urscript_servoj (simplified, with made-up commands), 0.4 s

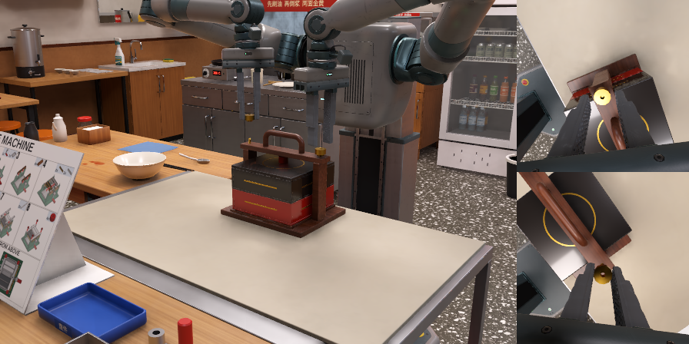R joints 113 32 -93 126 -77 80 -131, 472 -68 253, 12 12 -99, 71 -71 0, 25. L joints 127 34 -118 124 -67 70 154, 474 149 221, 0 0 -100, 97 -25 0, 36. Torso joints 680. Base. Camera 1533 827 517, -74 -61 -29, -63 78 -1
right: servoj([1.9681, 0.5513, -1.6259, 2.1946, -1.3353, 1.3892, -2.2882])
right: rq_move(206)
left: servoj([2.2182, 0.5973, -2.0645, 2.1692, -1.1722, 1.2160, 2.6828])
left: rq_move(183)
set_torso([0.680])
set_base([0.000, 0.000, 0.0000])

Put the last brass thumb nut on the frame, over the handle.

right: servoj([1.9412, 0.5561, -1.6416, 2.2150, -1.3804, 1.3705, -2.2723])
right: rq_move(255)
left: servoj([2.2065, 0.5976, -2.0712, 2.1754, -1.1886, 1.2065, 2.6862])
set_base([0.000, 0.000, -0.0002])
